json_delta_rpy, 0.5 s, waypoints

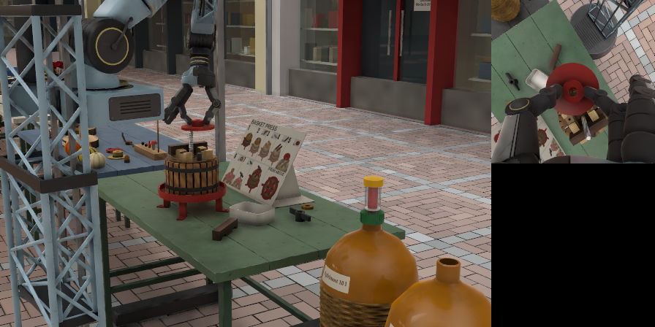R 515 279 355, -23 -26 -94, -75 66 0, 34, tips 0 -30 175, 30 107 171, 0 27 177, -30 106 172. Camera -624 -1579 707, 57 79 -23, 81 -58 -1

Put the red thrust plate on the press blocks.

{"arm": {"position": {"x": 43.5, "y": 114.0, "z": -4.2}, "rotation": {"roll": 0.4, "pitch": 0.0, "yaw": 10.5}, "grip": 0.13, "thumb": {"thumb_x": 0.0, "thumb_y": 23.9, "thumb_z": -8.8}, "index": {"index_x": 0.0, "index_y": -0.3, "index_z": 0.2}, "middle": {"middle_x": 0.0, "middle_y": -36.1, "middle_z": -15.9}, "ring": {"ring_x": 0.0, "ring_y": 3.6, "ring_z": -2.7}}}
